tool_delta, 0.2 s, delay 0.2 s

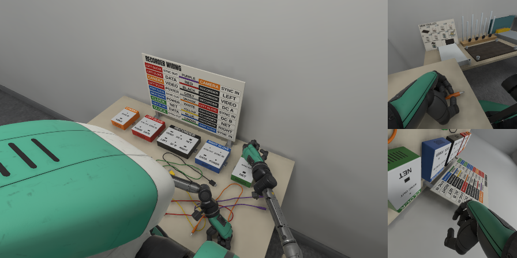R 270 729 624, 60 17 78, -79 -1 61, 11, tips 18 29 106, 18 66 108, 6 44 74, -10 40 66, -21 39 60. L 76 920 282, -22 88 -42, -89 0 46, 0, tips 18 -35 107, 19 -56 109, 6 -43 74, -10 -40 66, -21 -39 60. Base. Camera 917, -1 70 71, 100 1 0

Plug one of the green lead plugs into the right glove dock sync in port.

R500500500500500500499t500499500i500500500m500500500r500500500l500500500 L512501479500500500499t500498498i501503497m500500497r500500497l501500497 B500500500
